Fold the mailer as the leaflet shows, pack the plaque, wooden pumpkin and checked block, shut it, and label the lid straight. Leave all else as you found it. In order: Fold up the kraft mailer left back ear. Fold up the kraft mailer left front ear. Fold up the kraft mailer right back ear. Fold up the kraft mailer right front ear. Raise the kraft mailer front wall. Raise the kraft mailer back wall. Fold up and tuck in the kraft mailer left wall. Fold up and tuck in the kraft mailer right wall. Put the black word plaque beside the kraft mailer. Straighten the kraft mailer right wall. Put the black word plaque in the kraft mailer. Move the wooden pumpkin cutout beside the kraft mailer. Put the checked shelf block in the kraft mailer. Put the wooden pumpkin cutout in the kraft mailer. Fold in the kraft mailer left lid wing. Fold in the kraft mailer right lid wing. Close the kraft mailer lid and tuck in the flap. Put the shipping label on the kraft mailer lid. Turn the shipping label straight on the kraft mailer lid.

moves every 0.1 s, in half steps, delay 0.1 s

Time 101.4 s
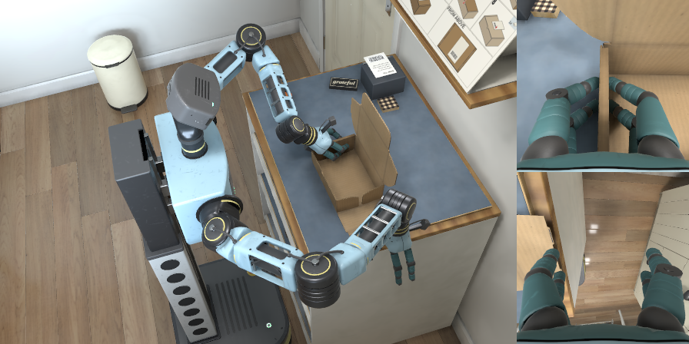C552 R563839438503599488530488405112t519434631i519566631m481566631r481434632e509770390 L536843543570569521530499404005t518511630i519490629m481490629r481510629e470774595

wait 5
R498498501
hold
hold
R495518498500502500500
R494534496500504500500e502520495
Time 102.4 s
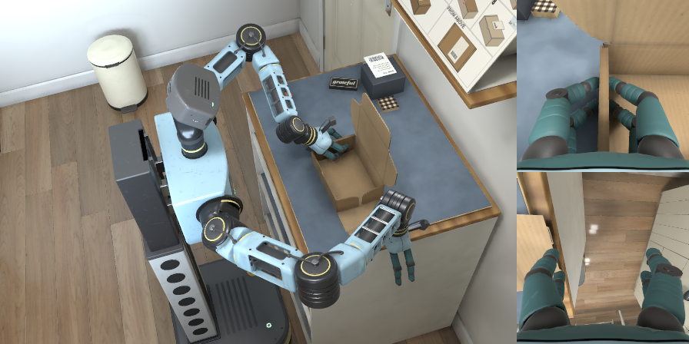C552 R563839438503599488530488405112t519434631i519566631m481566631r481434632e509770390 L536843543570569521530499404005t518511630i519490629m481490629r481510629e470774595

R492540497
R496534500
R497524499
R498514501
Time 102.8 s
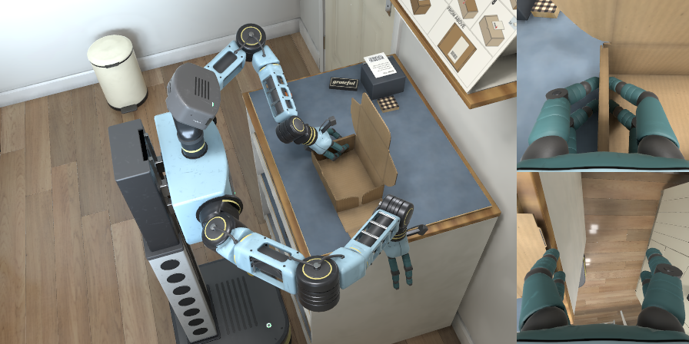C552 R562844437503599488528488405112t519434631i519566631m481566631r481434632e509773390 L536843543570569521530499404005t518511630i519490629m481490629r481510629e470774595

R496508511
R492502521
hold
Rr500500499
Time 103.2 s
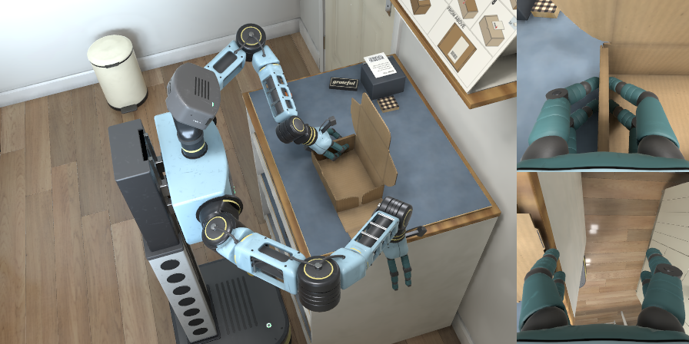C552 R561846438503599488528488405112t519434631i519566631m481566631r481434632e510773390 L536843543570569521530499404005t518511630i519490629m481490629r481510629e470774595

R498500505r500497498
R498496501
R498484501t500496499r500495498
R497470503t499496498r500495498
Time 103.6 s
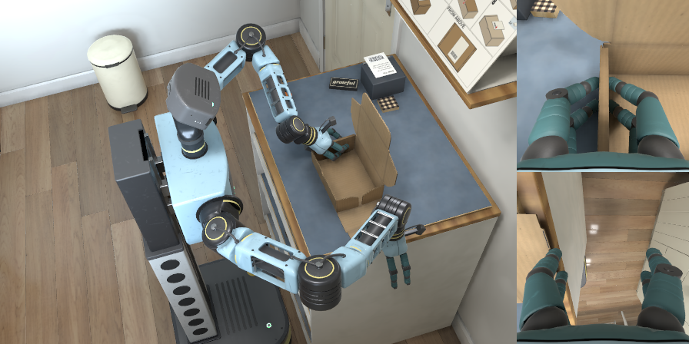C552 R561846439503599488528488405112t519437632i519566631m481566631r481437632e510773390 L536843543570569521529499404005t518511630i519490629m481490629r481510629e470774595

R497458508t499496498r500495498
R495452513t500496498r500494498
R494450520t500495498
R491450528r500494497
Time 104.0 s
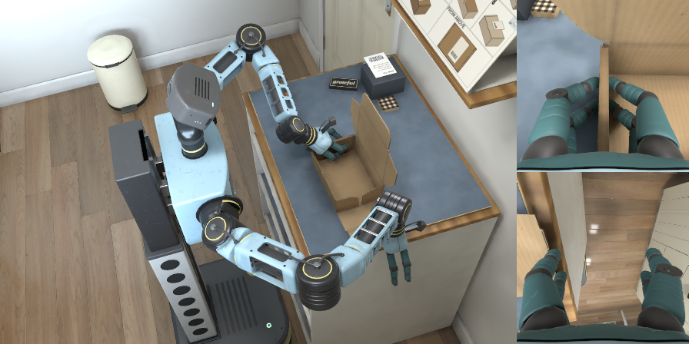C552 R561841439503599488528488405112t518436631i519566631m481566631r481436632e509772390 L536843543570569521529499404005t518511630i519490629m481490629r481510629e470774595

R490452535t500494498
R487454543r500493497
R486460551r500492497
R485468553t500495498
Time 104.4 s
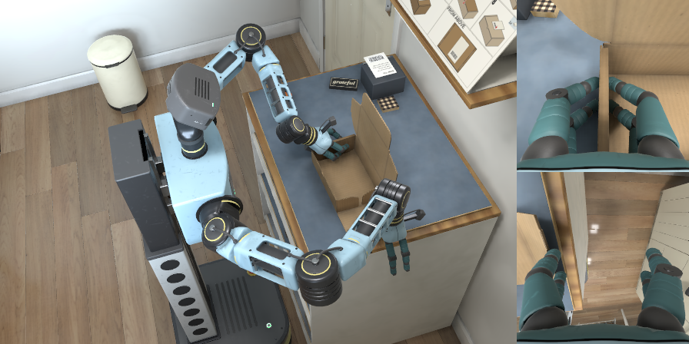C552 R560833444503599488528488405112t518435631i519566631m481566631r481435631e510769392 L536843543570569521529499404005t518511630i519490629m481490629r481510629e470774595

R489480538
R495492518
R502506490r500497499
R507516468t501499500r500498499
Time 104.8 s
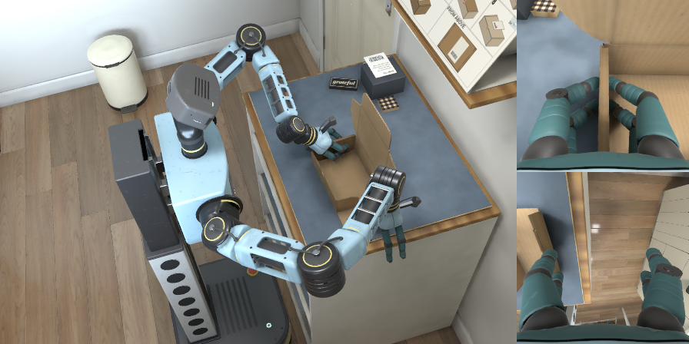C552 R558829450503599488528488405112t518431630i519566631m481566631r481431630e511767395 L536843543569569521530499404005t518511630i519490629m481490629r481510629e470774595

R512520455t501500500r500499500
R513524448t501501500r500500499e486512475
R515538451t500502500r500501500e488514479
R512554459t500502501e492518484
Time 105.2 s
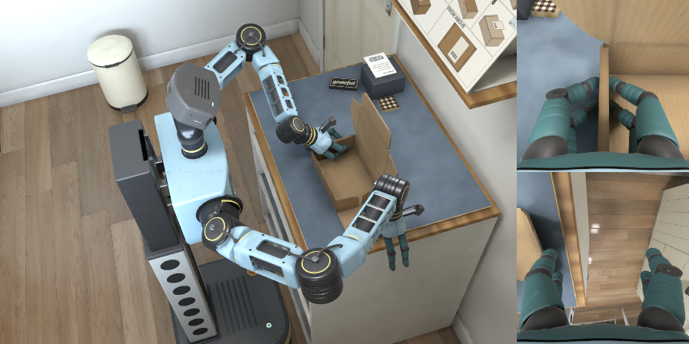C552 R560832444503599488528488405112t519431630i519566631m481566631r481431630e510769392 L536843543570569521530499404005t518511630i519490629m481490629r481510629e470774595

R509564472t500502501r500501501e497520488
R504562485r500502501
R501544493
hold
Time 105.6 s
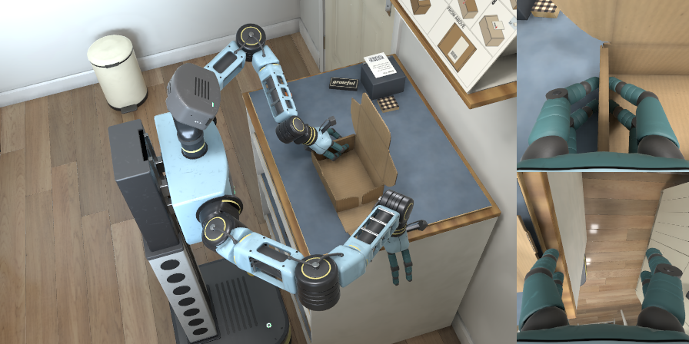C552 R562841438503599488528488405112t519433631i519566631m481566631r481432630e509772390 L536843543570569521530499404005t518511630i519490629m481490629r481510629e470774595

hold
R498502501
hold
hold
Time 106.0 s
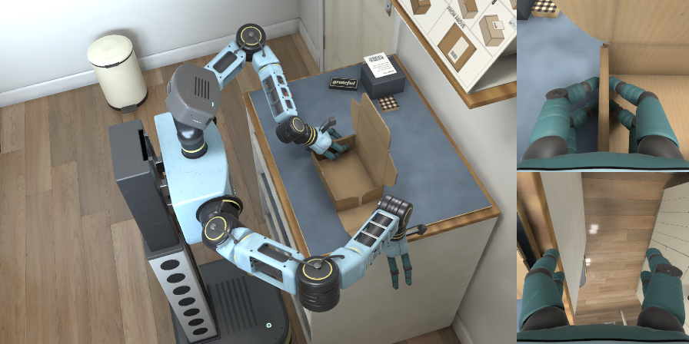C552 R562844438503599488528488405112t519433631i519566631m481566631r481433631e509773390 L536843543570569521530499404005t518511630i519490629m481490629r481510629e470774595

R488508512504500500500
R478516524507500501500
R467516542510500502500
R462512555
R460506561
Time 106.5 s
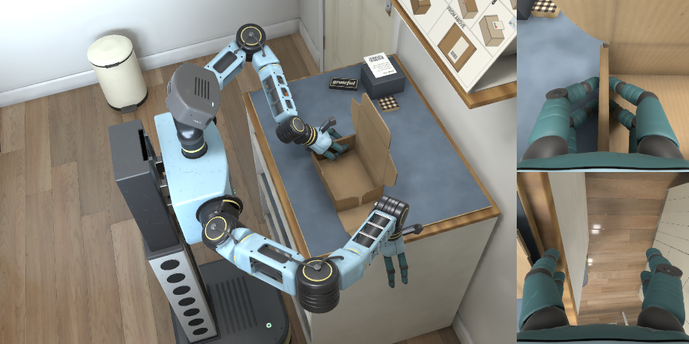C552 R559846441503600491528491404112t519434631i519566631m481566631r481434631e509774389 L536843543570569521530499404005t518511630i519490629m481490629r481510629e470774595

R459502559503500501500
R463502548
R468502537
R478500524t499501500
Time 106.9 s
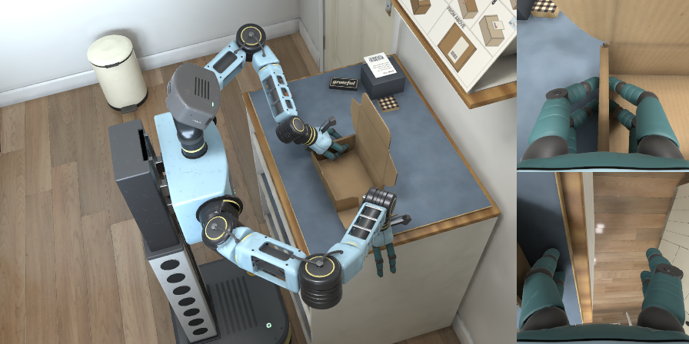C552 R553847450502600493528493404112t519434631i519566631m481566631r481434631e511773392 L536843543570569521530499404005t518511630i519490629m481490629r481510629e470774595

R487498515
R492490510503500501500
R495480509507500501500
R496470511512500503500t500499500
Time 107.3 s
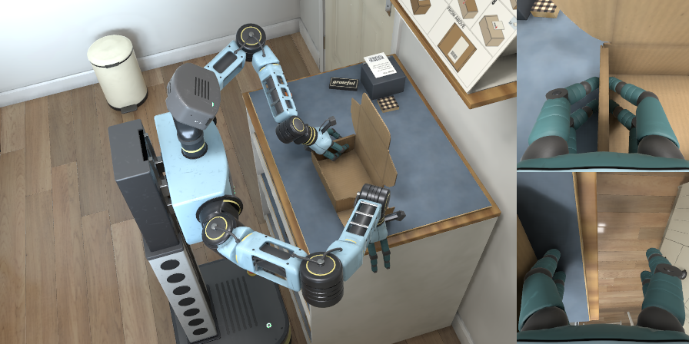C552 R550847453502600494528494404112t518435631i519566631m481566631r481435631e511773392 L536843543570569521529499404005t518511630i519490629m481490629r481510629e470774595

R496466515518500505500
R494466520523500507500
R493470528523500507500r500498500
R490476535523500507500e495498494
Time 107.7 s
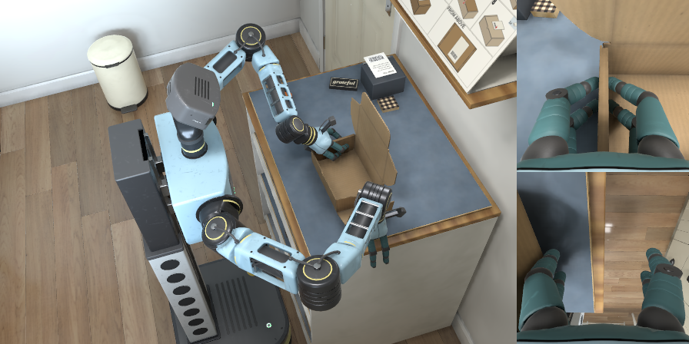C552 R549842455499600503528503404112t518434631i519566631m481566631r481435631e510773390 L536843543570569521529499404005t518511630i519490629m481490629r481510629e470774595

R489484543523500507500e500500500
R487492548523500507500r500497499e501498502
R486498546520500506500r500497498e504504505
R490500535t501499499
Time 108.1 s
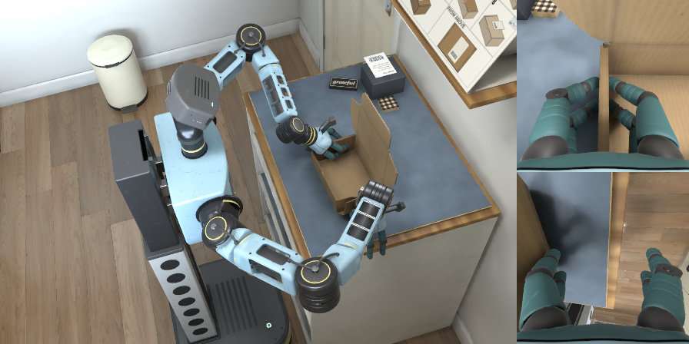C552 R547839461496599516528516405112t518435631i519566631m481566631r481435632e509773389 L536843543570569521530499404005t518511630i519490629m481490629r481510629e470774595

hold
hold
Rr500496498
Rt500499500
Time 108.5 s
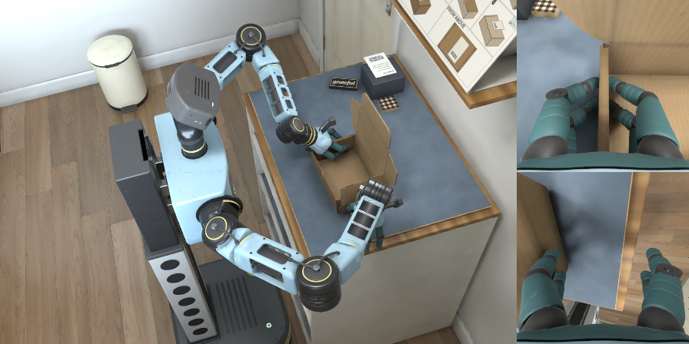C552 R546839465494598521527522406112t519434631i519566631m481566631r481435631e510773390 L536843543570569521530499404005t518511630i519490629m481490629r481510629e470774595

hold
R497496512511502499500t500513500i500488500m500488500r500511500
R495490533531504495500t500513500r500512500
R494484549547508492500t500511500i500489500m500488500r500511500
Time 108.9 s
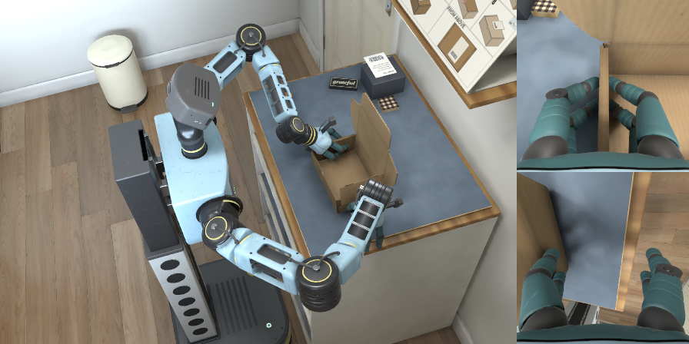C552 R546839466494597522527523407111t519436631i519564632m481564631r481437631e509774390 L536843543570569521530499404005t518511630i519490629m481490629r481510629e470774595

R497476554556512487500t500511500i500490499m500489500r500510499
R498466554559514488500t500512500i500490499m500489500r500510499
R499456555559516488500t500511500i500490500m500489500r500510500
R500452557555516490500t500511500i500489500m500489500r500511500
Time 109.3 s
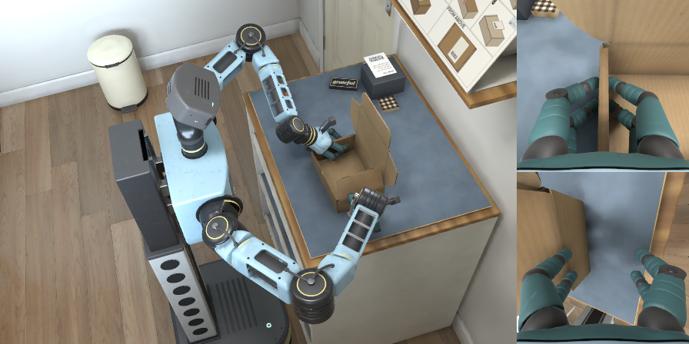C552 R546835474501588548525546415080t519453631i519549631m481549631r481455631e505778384 L536843543570569521530499404005t518511630i519490629m481490629r481510629e470774595

R499456560549516493500t500512500i500488500m500489500r500510500
R501468559539514493500t500505500i500489500m500489500r500505500
R502486556525512493500t500505500i500495500m500495500r500503500
R504502551509510491500i500495500m500495500r500501500e520486519
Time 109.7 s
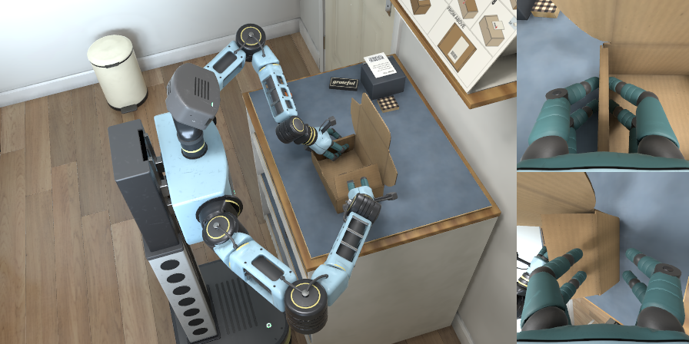C552 R546828484510571570520567429054t519466631i519537631m481536631r481468631e502781380 L536843543570569521530499404005t518511630i519490629m481490629r481510629e470774595

R506516541497508488500t500505499i500494499m500494499r500507499
R509520533482508484500t500512497i500482496m500482496r500518496
R511522528468510478500t499500500i500498500m500499500r500499500
R512522521462512471500t500497501
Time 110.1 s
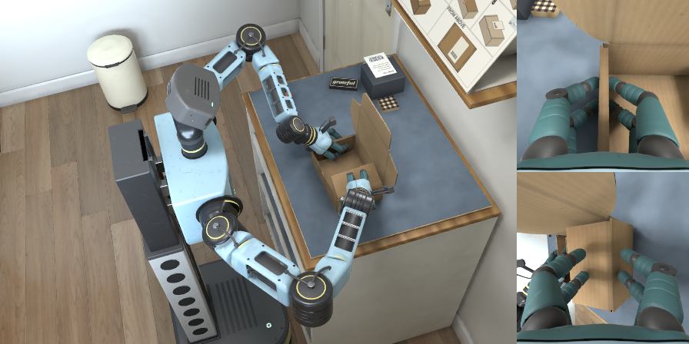C552 R547829491517569570521567429040t519472630i519529630m481528631r481473630e506778384 L536843543569569521530499404005t518511630i519490629m481490629r481510629e470774595

R511528519464514470500m500507501r500492501
R509532515470514470500m500505501r500494501
R505534511474514468500r500496501
R502528508480510472500m500501500
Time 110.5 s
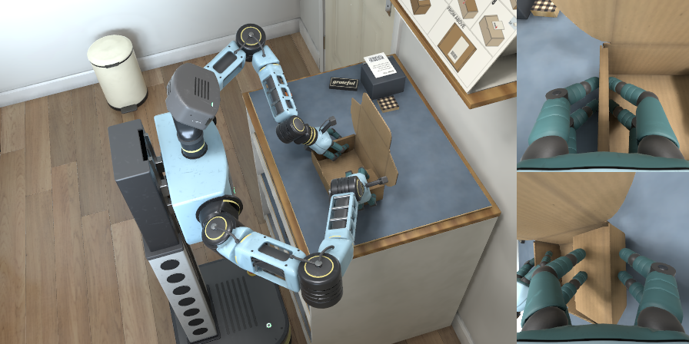C552 R549834494533577554524549416044t519469631i519530631m481531631r481468631e511773393 L536843543569569521530499405005t518511630i519490629m481490629r481510629e471774595

R501516506486508480500m500499500
Rr500501501
R501502502
R500502500499500498500r500503500
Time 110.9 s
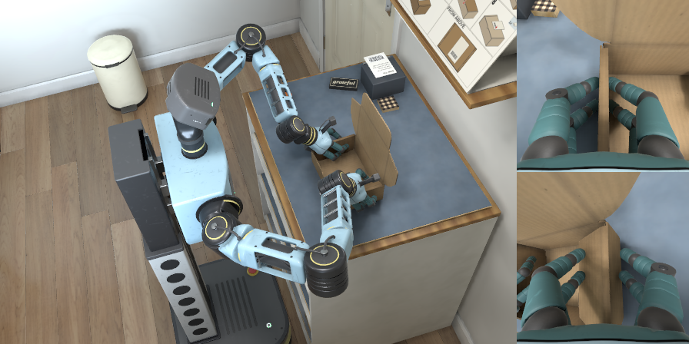C552 R549837495545577546526538411045t519469631i519530631m481532631r481465631e514772397 L536843543569569521530499405005t518511630i519490629m481490629r481510629e471774595

Rr500504500
hold
Rr500504500
Rr500504499
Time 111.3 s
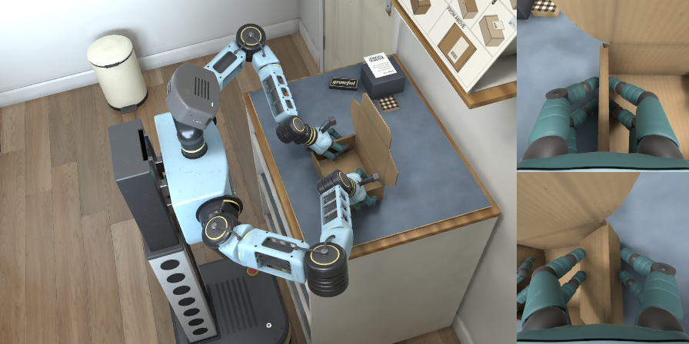C552 R549837495545577546526538411045t519469631i519530631m481532631r481467632e514772397 L536843543569569521530499405005t518511630i519490629m481490629r481510629e471774595

R500502500497500499500t500505500i500495500m500495500r500501499
R503512501485502492500
R505524502470502483500t500505500i500495500m500499500
R506530504459502477500t500506500i500495500m500501500e531480576
